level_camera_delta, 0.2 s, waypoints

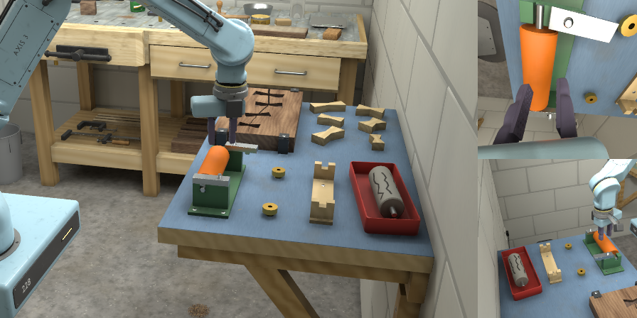R -6 462 1113, 0 100 1, 98 0 21, 31. Camera 571, 1 42 91, 100 -3 0

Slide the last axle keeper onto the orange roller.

R504498530499446500500
